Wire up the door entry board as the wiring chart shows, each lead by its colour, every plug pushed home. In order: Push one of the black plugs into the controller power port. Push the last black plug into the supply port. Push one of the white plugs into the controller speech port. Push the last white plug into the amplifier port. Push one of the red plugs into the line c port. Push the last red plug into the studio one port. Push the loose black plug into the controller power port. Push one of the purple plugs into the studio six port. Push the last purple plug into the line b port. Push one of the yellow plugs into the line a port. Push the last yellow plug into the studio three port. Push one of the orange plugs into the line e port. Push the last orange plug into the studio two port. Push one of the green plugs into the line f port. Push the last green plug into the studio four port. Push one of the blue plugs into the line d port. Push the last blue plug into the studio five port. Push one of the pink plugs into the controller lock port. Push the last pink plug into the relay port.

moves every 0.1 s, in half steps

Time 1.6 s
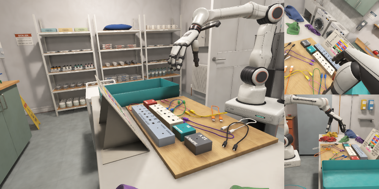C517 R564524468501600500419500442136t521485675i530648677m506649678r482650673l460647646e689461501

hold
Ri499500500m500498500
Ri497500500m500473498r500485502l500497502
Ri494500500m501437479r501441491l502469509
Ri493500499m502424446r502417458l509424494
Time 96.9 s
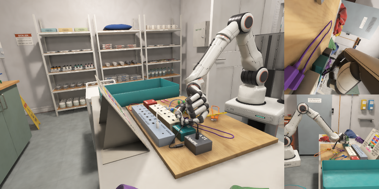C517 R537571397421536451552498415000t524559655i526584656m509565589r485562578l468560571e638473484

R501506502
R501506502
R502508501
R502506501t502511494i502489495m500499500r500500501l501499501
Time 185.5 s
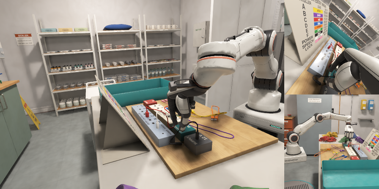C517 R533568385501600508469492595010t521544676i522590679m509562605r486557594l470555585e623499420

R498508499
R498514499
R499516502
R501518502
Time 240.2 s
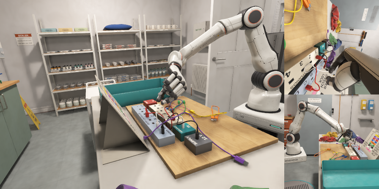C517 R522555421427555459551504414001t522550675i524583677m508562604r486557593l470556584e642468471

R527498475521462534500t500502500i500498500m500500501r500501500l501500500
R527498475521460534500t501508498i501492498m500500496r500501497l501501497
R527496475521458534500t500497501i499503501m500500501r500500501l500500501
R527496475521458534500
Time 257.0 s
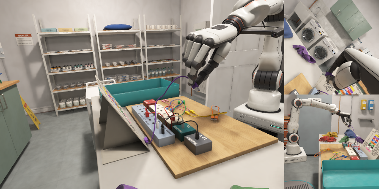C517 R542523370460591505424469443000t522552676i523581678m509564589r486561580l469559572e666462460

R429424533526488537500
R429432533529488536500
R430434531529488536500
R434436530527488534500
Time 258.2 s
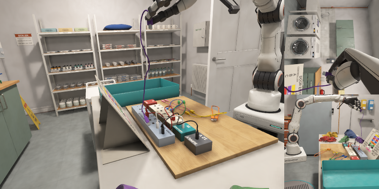C517 R512472385421554527452472417000t522552676i523581678m509564589r486561580l469559572e659464457

R503418509503494503500
R505418510503492503500
R506420508503490503500
R506428508503490503500
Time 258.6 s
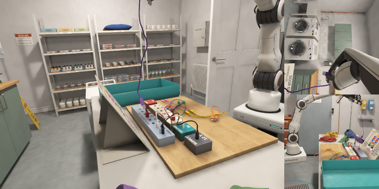C517 R513454386418552524458474413000t523552676i523581678m509564589r486561580l469559572e656464456

R506444508503492503500
R505454506503494503500
R505466504501496502500
R503482503499498502500
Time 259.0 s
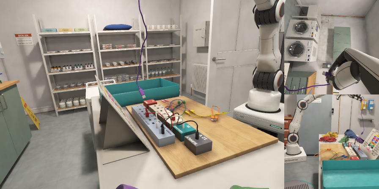C517 R514446386416551521462475411000t523552676i523581678m509564589r486561580l469559572e654465455

R501492502499498502500
hold
hold
hold
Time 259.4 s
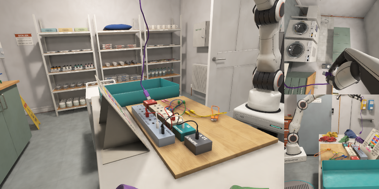C517 R514445386416550520463474411000t523552676i523581678m509564589r486561580l469559572e654465455

hold
hold
hold
hold
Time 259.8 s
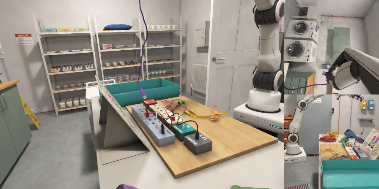C517 R514445386416550520463474411000t523552676i523581678m509564589r486561580l469559572e654465455

hold
hold
hold
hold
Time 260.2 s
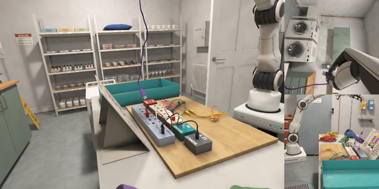C517 R514445386416550520463474411000t523552676i523581678m509564589r486561580l469559572e654465455

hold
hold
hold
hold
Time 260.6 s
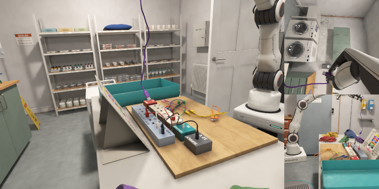C517 R514445386416550520463474411000t523552676i523581678m509564589r486561580l469559572e654465455

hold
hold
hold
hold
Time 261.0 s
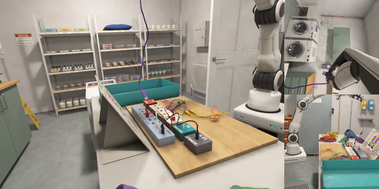C517 R514445386416550520463474411000t523552676i523581678m509564589r486561580l469559572e654465455

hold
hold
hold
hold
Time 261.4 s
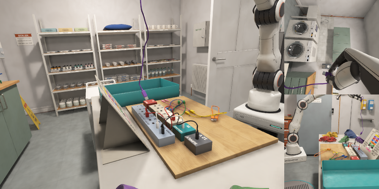C517 R514445386416550520463474411000t523552676i523581678m509564589r486561580l469559572e654465455

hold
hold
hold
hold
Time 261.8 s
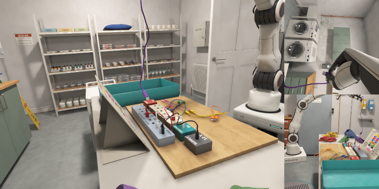C517 R514445386416550520463474411000t523552676i523581678m509564589r486561580l469559572e654465455

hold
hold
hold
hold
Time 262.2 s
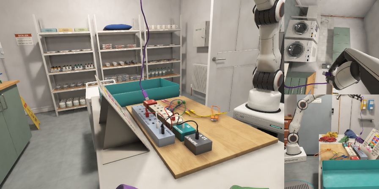C517 R514445386416550520463474411000t523552676i523581678m509564589r486561580l469559572e654465455

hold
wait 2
R517500505496502493500
R536502507492506485500
R556502509489508480500
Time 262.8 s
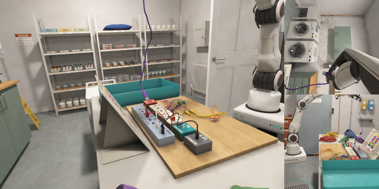C517 R516446387418554520461474412000t523552676i523581678m509564589r486561580l469559572e655465456

R568506510487510475500
R577508513484512470500
R588512514481516465500
R595514517482518463500
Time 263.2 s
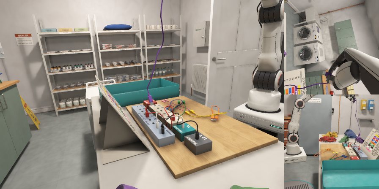C517 R535450389434573519447473420000t523552676i523581678m509564589r486561580l469559572e662463459

R597514517483520461500
R599518518481522461500
R597522517483522459500
R593524516485522460500
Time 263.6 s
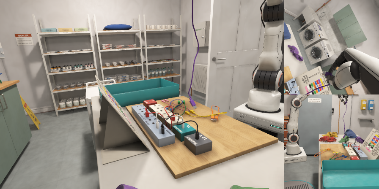C517 R555454392456588516431478431000t523552676i523581678m509564589r486561580l469559572e668462463

R590526515487524460500
R581532515490524459500
R573540514492522458500
R553554510496522459500
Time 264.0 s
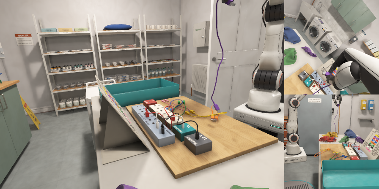C517 R577463395489599510415496447000t523552676i523581678m509564589r486561580l469559572e671461465

R533564508500520460500
R515578507504518459500
R500586506505516462500
R491590508505518464500
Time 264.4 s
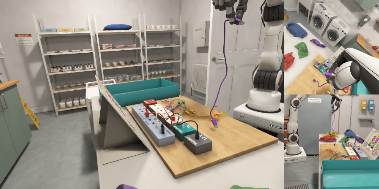C517 R583479396518598510411521460000t523552676i523581678m509564589r486561580l469559572e668461463

R486588512504520466500
R480580519502526467500
R478566523497530470500
R476554530494538473500
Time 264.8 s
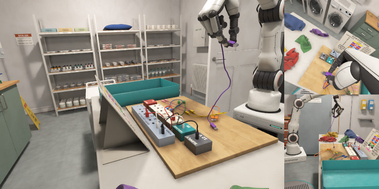C517 R581496399544590504413543477000t523552676i523581678m509564589r486561580l469559572e661463460

R472544535492544477500
R469536539490548478500
R469532541490552478500
R471528541490552478500
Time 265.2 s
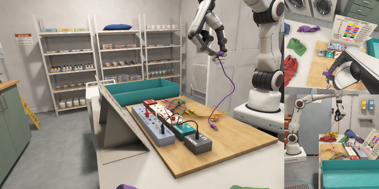C517 R575504405556580479419559504000t523552676i523581678m509564589r486561580l469559572e657463462

R470530543490552478500
R470528543492552479500
R471530541492554477500
R473530540491552476500
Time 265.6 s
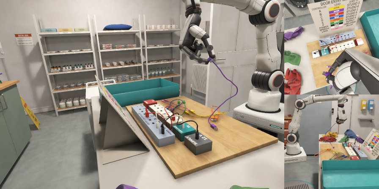C517 R569509412556568453435571527000t523552676i523581678m509564589r486561580l469559572e654464464

R473530540491550476500
R473530540491552474500
R475530540491550474500
R476530539491550474500
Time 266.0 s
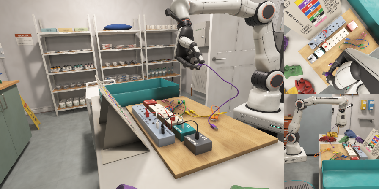C517 R561516420541552425469585542000t523552676i523581678m509564589r486561580l469559572e651465468

R476528539492550472500
R478528537490548472500
R478530537490548472500
R476530537490550470500
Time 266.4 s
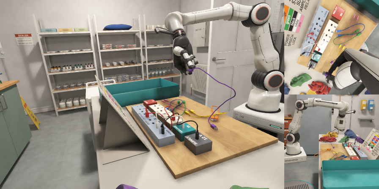C517 R554522427519538410505592540000t523552676i523581678m509564589r486561580l469559572e648466471

R477530535489550469500
R479528533488548471500
R479530535489548469500
R477528535487546469500
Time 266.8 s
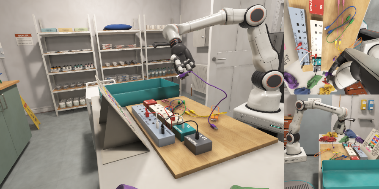C517 R547528434491529405539589523000t523552676i523581678m509564589r486561580l469559572e646466474

R477528533487546469500
R478530531487548467500
R478530531485546466500
R478528531483546468500
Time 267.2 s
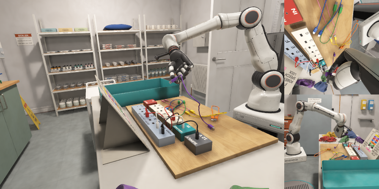C517 R541534440467525409562578498000t523552676i523581678m509564589r486561580l469559572e643468478

R476528530485546468500
R476528530483546468500
R476526530480544469500
R475528532481544467500
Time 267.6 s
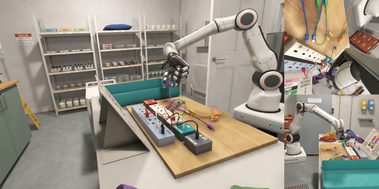C517 R532541449441525423574555461000t523552676i523581678m509564589r486561580l469559572e641469481

R474528530479544466500
R475526528478544468500
R474526530478542468500
R474526530478542468500
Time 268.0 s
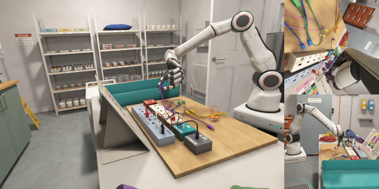C517 R526547455427531439569530434000t523552676i523581678m509564589r486561580l469559572e638471484

R474528530478540470500
R477530526479538475500
R480534523480534477500
R486536519484526483500t504518494
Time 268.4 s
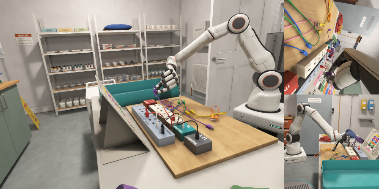C517 R519556463420541457547500412000t523552676i523581678m509564589r486561580l469559572e635473487

R492536512491516489500
R496536507495510494500
R499532504497506497500
R502524501
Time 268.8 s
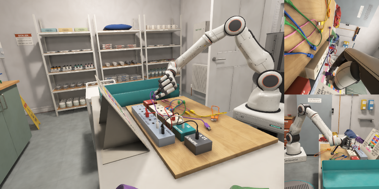C517 R517564466419544461539491408000t524552676i523581678m509564589r486561580l469559572e632475489

R502514499
R502506499
hold
R502498499500502500500
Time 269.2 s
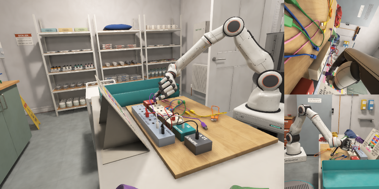C517 R517567466419544461539492408000t524552676i523581678m509564589r486561580l469559572e631476489

hold
hold
hold
Rt502518494
hold
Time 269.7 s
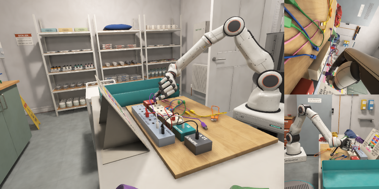C517 R517566466419544462538491408000t524552676i523581678m509564589r486561580l469559572e631475489

R502498499
hold
hold
R503500497501500502500
R503504497501500504500
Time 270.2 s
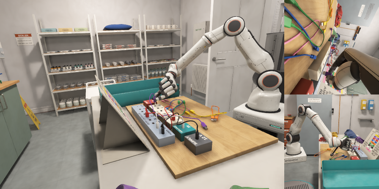C517 R517567465418544462538492408000t524552676i523581678m509564589r486561580l469559572e632475489

R503508497500498506500
R502508499502498507500
R502506499
R502506499
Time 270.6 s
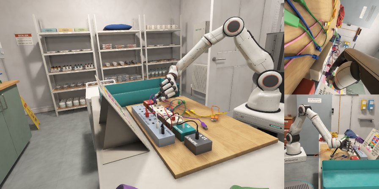C517 R518568465417541462539494408000t524552676i523581678m509564589r486561580l469559572e631476489

R502508499
R502508501
R500508500
R501506498
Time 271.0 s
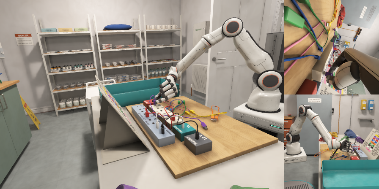C517 R518570465417541462539494408000t523552676i523581678m509564589r486561580l469559572e630477489

R502504499
hold
hold
hold
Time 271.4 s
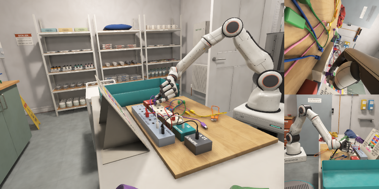C517 R518571465417541462539494408000t523552676i523581678m509564589r486561580l469559572e630477489

R500510500497500497500
R500518500495500496500t503527490i504475490m500500501l500500501
R500522500t505535485i506467485
R500524500t506535485
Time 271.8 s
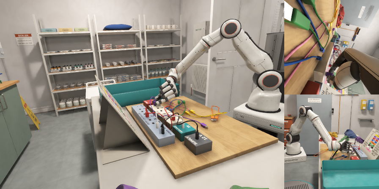C517 R518573465417541461539491408000t520553675i523582677m509564589r486561580l468560573e628478490

R500528500t507535485i507466484l501500500
R499524498
R501524498501500498500t506534485i507465484
R501518498
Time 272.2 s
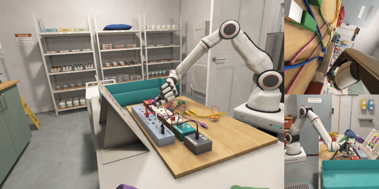C517 R518574465417540461539491408000t517555675i522582678m509564589r486561580l469560573e627479491

R501506498
R501496496
R501494498
hold
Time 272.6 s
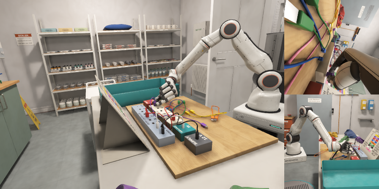C517 R518574465418541461539491408000t519554675i523582678m509564589r486561580l469560573e628479491

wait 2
Rt504526490i505473489
Rt501509497i501491497
Rt500499500i500501500
Rt500499500
Rt500499500i500501500
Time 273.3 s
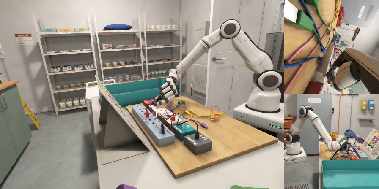C517 R518574465418541461539491408001t519552676i523584678m509564590r486561580l469560573e628479491

Rt500499500i499502500
hold
Rt500499499
R504498499i500500499
R515490505i500499500
R529482513
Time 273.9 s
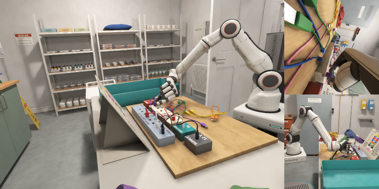C517 R519573466418541461539491408003t519550675i522585678m509564590r486561580l469560573e629478490

R542474519t500499501m500499501r500499501l500499501
R548472521t501498501i500500499m500497505r500499502l501497504
R541476517t502498502i500501500m500496508r500497509l501496505
R529482513t502498501m500499510r500498506l501498507
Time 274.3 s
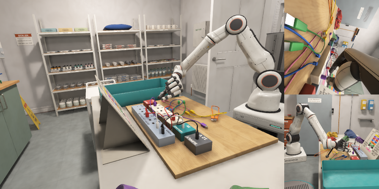C517 R528567470417541461539491408004t520548676i522586678m509561594r486559584l469556576e636473490

R515490505r500499504
Rm500501504r500500503l501500503
Rm499500503l501500502
R502500501m499500503r500500503l500500503
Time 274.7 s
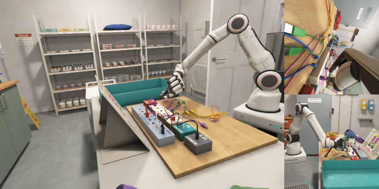C517 R529566471418541461539491408005t521547676i522587678m509561602r486557589l470556582e638472490

Rm500501503r500500503
R502498501r500500503l500500502
R503498497506498502500m500501502r500500503
R505498491513494504500
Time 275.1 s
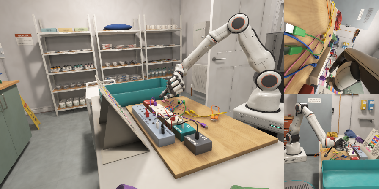C517 R530566470418541461540494409006t521547676i522586678m509562605r486557594l469556584e638472490

R508498488523490507500
R509498484530486511500
R512496483538482514500
R512496483543478515500
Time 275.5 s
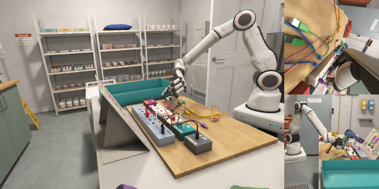C517 R532566467418543462550521416006t521547676i522586678m509562606r486557594l469556584e643469485

R512494483545476516500
R512494483547476517500
R509494484547476519500
R510496482547474519500
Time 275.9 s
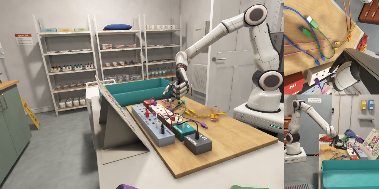C517 R534566464419545462558552437006t521547676i522586678m509562606r486557594l469556584e651465478

R510496482545474518500
R510494482542474519500
R507494483542472519500
R507496483545470518500
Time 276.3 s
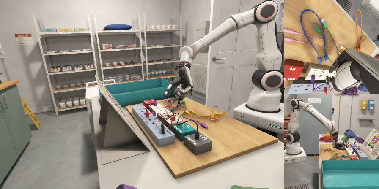C517 R536566459420545460557579476006t521547676i522586678m509562606r486557594l469556584e659463474

R506496481544470520500
R506496481542470519500
R505496483540470521500
R505498483540470521500
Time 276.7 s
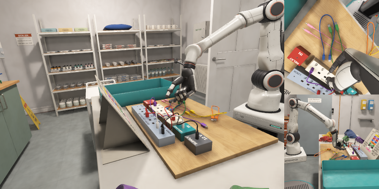C517 R537565455423546456544589516006t521547676i522586678m509562606r486557594l469556584e666461471

R503498482540468521500
R503496482538468520500
R503498482538468520500
R501498482537466522500
